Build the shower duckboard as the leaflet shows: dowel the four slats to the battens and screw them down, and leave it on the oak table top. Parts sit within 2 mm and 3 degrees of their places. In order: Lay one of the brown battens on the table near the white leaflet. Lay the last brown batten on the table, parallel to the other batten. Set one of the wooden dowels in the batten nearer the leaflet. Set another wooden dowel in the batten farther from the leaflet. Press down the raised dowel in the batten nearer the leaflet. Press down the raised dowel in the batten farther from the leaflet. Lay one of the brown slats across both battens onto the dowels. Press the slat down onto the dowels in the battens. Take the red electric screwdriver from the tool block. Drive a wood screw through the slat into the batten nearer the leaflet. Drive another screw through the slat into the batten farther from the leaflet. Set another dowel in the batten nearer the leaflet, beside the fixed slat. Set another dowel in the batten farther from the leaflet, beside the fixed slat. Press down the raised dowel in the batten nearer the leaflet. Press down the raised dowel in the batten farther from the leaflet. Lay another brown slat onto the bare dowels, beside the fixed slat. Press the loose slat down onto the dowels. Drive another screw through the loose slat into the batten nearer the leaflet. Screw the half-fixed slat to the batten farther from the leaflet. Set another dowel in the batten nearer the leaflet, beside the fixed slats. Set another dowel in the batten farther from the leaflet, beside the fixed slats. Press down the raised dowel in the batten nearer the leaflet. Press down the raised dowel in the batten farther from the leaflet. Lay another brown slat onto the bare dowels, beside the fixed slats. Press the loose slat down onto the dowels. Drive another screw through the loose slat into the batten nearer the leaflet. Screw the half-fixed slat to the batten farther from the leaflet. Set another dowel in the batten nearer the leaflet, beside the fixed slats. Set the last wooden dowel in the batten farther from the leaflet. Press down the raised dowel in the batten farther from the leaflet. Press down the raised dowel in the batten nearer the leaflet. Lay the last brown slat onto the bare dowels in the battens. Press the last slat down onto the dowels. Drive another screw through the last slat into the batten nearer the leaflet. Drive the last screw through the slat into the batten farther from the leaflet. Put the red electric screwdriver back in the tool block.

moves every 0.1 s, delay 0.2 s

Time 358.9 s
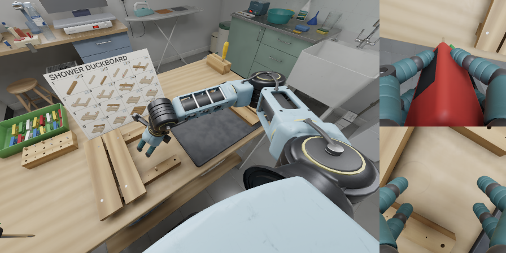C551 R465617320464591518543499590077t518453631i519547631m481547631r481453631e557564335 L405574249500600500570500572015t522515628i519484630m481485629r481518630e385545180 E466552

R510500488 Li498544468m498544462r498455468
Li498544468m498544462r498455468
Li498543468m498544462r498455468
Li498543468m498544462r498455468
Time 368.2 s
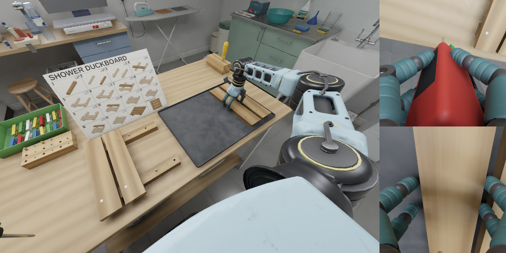C551 R559633395501600500583500556071t518466631i519553631m481553631r481463631e585560324 L405574249500600500570500572015t522515629i519484630m481485629r481518630e385545180 E466552

Rt500505500r500505500 Li498543468m498544462r498455468
Rt500499500r500505500 Li498543468m498544462r498455468
Rt500499500r500505500 Li498543468m498544462r498455468
Rr500505500 Li498543468m498544462r498455468
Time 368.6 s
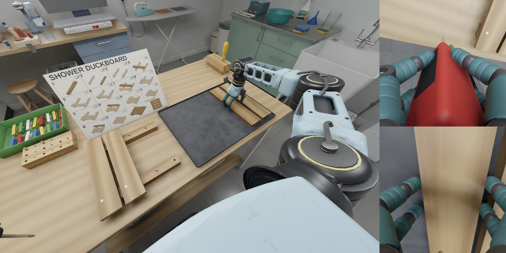C551 R559633395500600500583500556067t518470631i519554631m481554630r481469631e585560325 L405574249500600500570500572015t522515629i519484630m481485629r481518630e385545180 E466552

Rt500505499i500491501m500490501r500507498 Li498543468m498544462r498455468
Rt500516496i500473500m500473500r500523493 Li498543468m498544462r498455468
Rt500524492i500457496m500457496r500536485 Li498543468m498544462r498455468
Rt500526490i500452493m500452493r500540481 Li498543468m498544462r498455468
Li498543468m498544462r498455468
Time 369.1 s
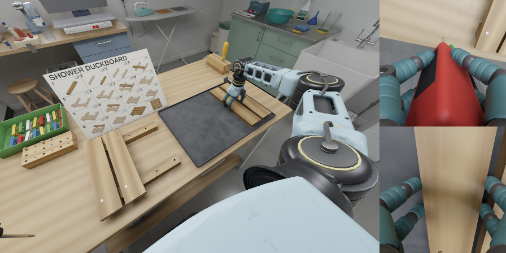C551 R559633395500600500583500556064t518472630i519552631m481552631r481472631e585560325 L405574249500600500570500572015t522515629i519484630m481485629r481518630e385545180 E466552

Rt500525491 Li498543468m498544462r498455468
Li498543468m498544462r498455468
Li498543468m498544461r498455468
Li498543468m498544461r498455468
Li498543468m498544462r498455468
Li498543468m499543462r498455468
Li498543468m499544461r498455468
R499498498 Li498543468m499544461r498455468
Li498543468m499544461r498455468
R499498498 Li498543468m499543461r498455468
R499498498 Li498543468m499543461r498455468
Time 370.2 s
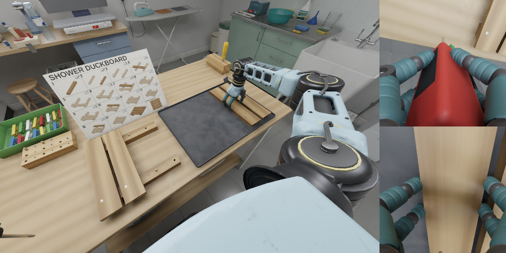C551 R559633395500600500583500556063t518472630i519551631m481551631r481472631e585560325 L405574249500600500570500572015t522515629i519484630m481485629r481518630e385545180 E466552

Li498543468m499543462r498455468
Li498543468m499543462r498455468
Li498543468m499543462r498455468
R500492498 Li498543468m499543462r498455468
R499481498 Li498543468m499543462r498455468
R492472493 Li498543468m499543462r498455468
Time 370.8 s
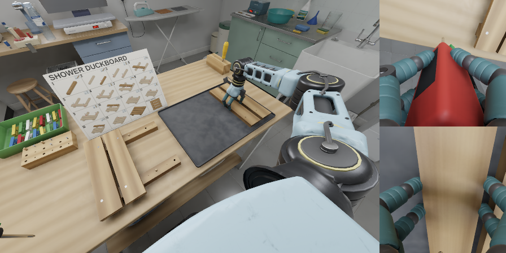C551 R558633394500600500583500556063t518472630i519551631m481551631r481472631e585560324 L405574249500600500570500572015t522515629i519484630m481485629r481518630e385545180 E466552

R481470486 Li498543468m499543462r498455468
R466474476 Li498543468m499543462r498455468
R453478467 Li498543468m499543462r498455468
R443482460 Li498543468m499543462r498455468
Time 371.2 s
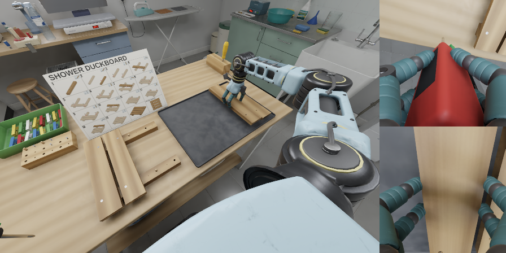C551 R556626392500600500583500556063t518472630i519551631m481551631r481472631e587558323 L405574249500600500570500572015t522515629i519484630m481485629r481518630e385545180 E466552

R439484457e496495504 Li498543468m499543462r498455468
R437485456 Li498543468m499543462r498455468
R437488456 Li498543468m499543462r498455468
R437491455 Li498543468m499543462r498455468
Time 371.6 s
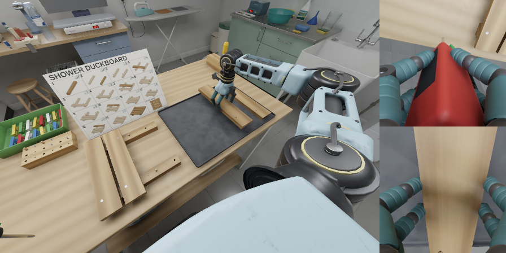C551 R535618379500600501583499556063t518472630i519551631m481551631r481472631e587556323 L405574249500600500570500572015t522515629i519484630m481485629r481518630e385545180 E466552

R437494455 Li498543468m499543462r498455468
R437496455 Li498543468m499543462r498455468
R436498455 Li498543469m499543462r498455468
R436499455 Li498543469m499543462r498455468
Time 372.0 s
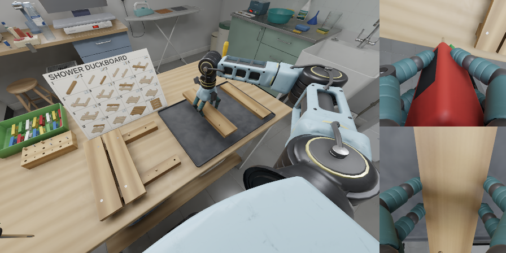C551 R513615363501600500583499556063t518472630i519551631m481551631r481472631e579557328 L405573249500600500570500572015t522515629i519484630m481485629r481518630e385545180 E466552

R436499455 Li498543468m499543462r498455468
R437499456 Li498543468m499543462r498455468
R438500456500500500500e442503511 Li498543468m499543462r498455468
R438502456 Li498543469m499543462r498455468
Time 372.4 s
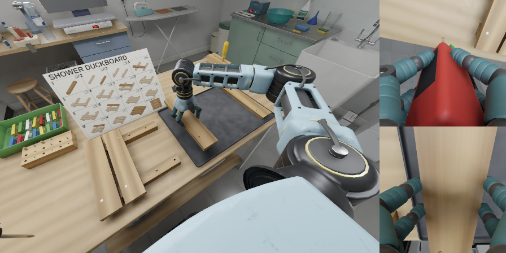C551 R493616350501600500583499556063t518472630i519551631m481551631r481472631e568558333 L405573249500600500570500572015t522515629i519484630m481485629r481518630e385545180 E466552

R438504456 Li498543469m499543462r498455468
R439506456t500524492i500454493m500454493r500539482 Li498543469m499543462r498455468
R440507457 Li498543468m499543462r498455468
R444507460 Li498543468m499543462r498455468
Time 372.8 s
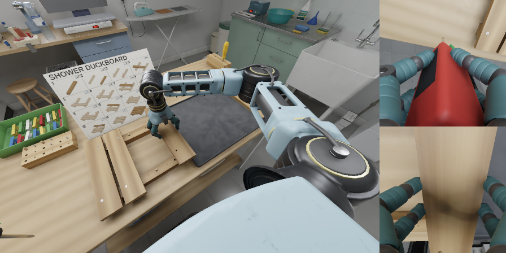C551 R469617333502600500583499556063t518472630i519551631m481551631r481472631e542561335 L405574249500600500570500572015t522515629i519484630m481485629r481518630e385545180 E466552

R451506465 Li498543469m499543462r498455468
R461504472 Li498543469m499543462r498455468
R473503479 Li498543469m499543462r498455468
R484501487 Li498543469m499543462r498455468
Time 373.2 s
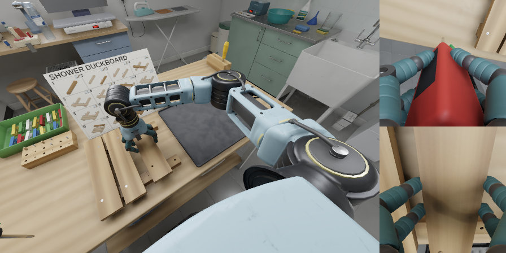C551 R449620319502600500583499556063t518472630i519551631m481551631r481472631e523563330 L405574249500600500570500572015t522515629i519484630m481485629r481518630e386545180 E466552

R493500494 Li498543469m499543462r498455468
Li498543469m499543462r498455468
Li498543469m499543462r498455468
Li498543469m499543462r498455468
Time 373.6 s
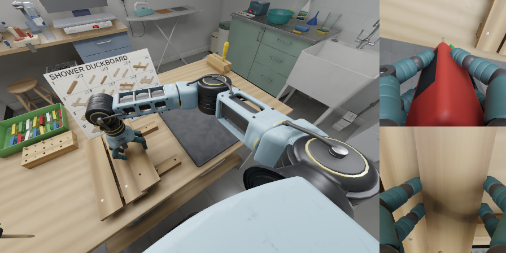C551 R443621315501600500583499556063t518472630i519551631m481551631r481472631e518563328 L405574249500600500570500572015t522515629i519484630m481485629r481518630e386545180 E466552

Li498543469m499543462r498455468
Li498543469m499543462r498455468
Li498543468m499543462r498455468
R503499501 Li498543468m499543462r498455468
R504499501 Li498543469m499543462r498455468
Li498543469m499543462r498455468
Li498543469m499543462r498455468
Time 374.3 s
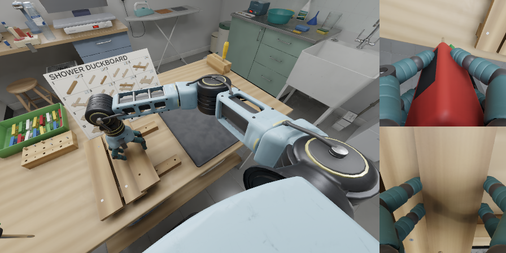C551 R443621315501600500583499556063t518472630i519551631m481551631r481472631e519563329 L405574249500600500570500572015t522515629i519484630m481485629r481518630e386545180 E466552

Li498543468m499543462r498455468
Li498543468m499543462r498455468
R502498500 Li498543469m499543462r498455468
R509499504497501504500 Li498543469m499543462r498455468
R517500509494501507500 Li498543469m499543462r498455468
R518503510494501507500 Li498543468m499543462r498455468
